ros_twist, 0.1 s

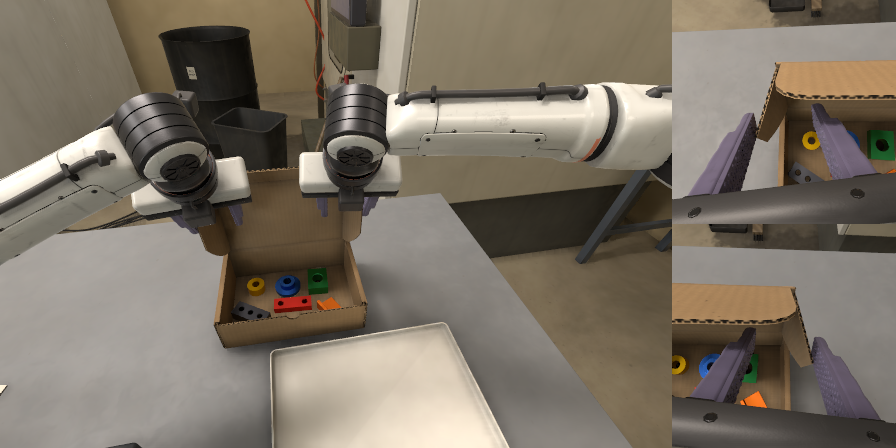R 593 -108 194, 57 -8 -82, -14 -99 0, 60. L 595 110 195, 57 7 -82, 13 -99 0, 60. Base. Head -10 40. Camera 155 -15 533, 75 -13 -64, -17 -98 0

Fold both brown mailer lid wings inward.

right_twist: {linear: {x: -0.085, y: -0.064, z: 0.144}, angular: {x: 0.44, y: -0.09, z: -0.10}}
right_gripper: {position: 0.060}
left_twist: {linear: {x: -0.070, y: 0.074, z: 0.136}, angular: {x: -0.53, y: 0.02, z: 0.14}}
left_gripper: {position: 0.060}
cmd_vel: {linear: {x: 0.000, y: 0.000}, angular: {z: 0.00}}
head: {pan: 0.00, tilt: 0.00}
